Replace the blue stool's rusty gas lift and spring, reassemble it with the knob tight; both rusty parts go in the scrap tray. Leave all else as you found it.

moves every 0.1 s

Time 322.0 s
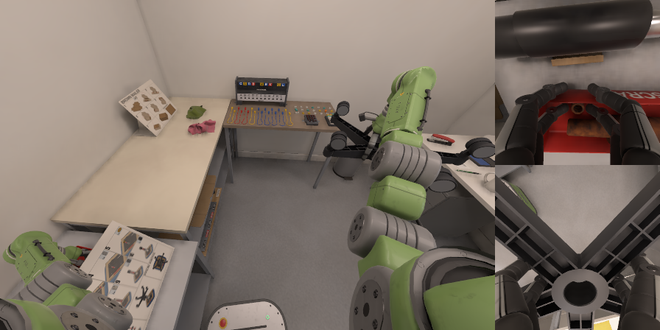C546 R621608376500600500543500590117t517436645i518570644m482545646r482460646e584566311 L326700292500600500480500402029t518522646i518478647m482479646r482521646e391613260

Ri496422491m497428458r497568461 L499480498
Ri496422491m497428458r497568461 L499478499
Ri496422491m497428458r497568461 L499480499
Ri496422491m497428458r497568461 L500486498
Ri496422491m497428458r497568461
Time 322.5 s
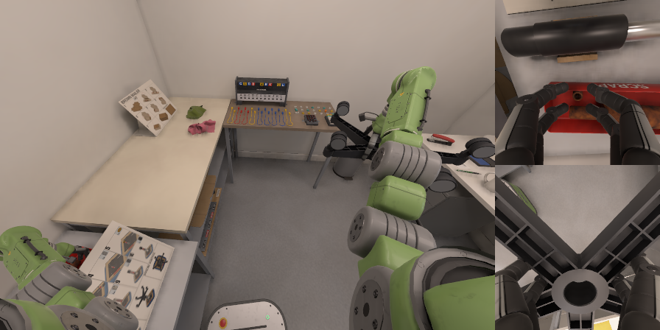C546 R621608377500600500543500590117t517436645i518570644m482545646r482460646e584566311 L325690292500600501480500402027t518521646i518479647m482479646r482521646e393611259

Ri496422491m497428458r497568461
Ri496422491m497428458r497568461 L499500499
Ri496422491m497428458r497568461
Ri496422491m497428458r497568461 L500496499t500505500i500495500m500495500r500505500
Ri496422491m497428458r497568461 L500487498t500511500i500489500m500489500r500511500
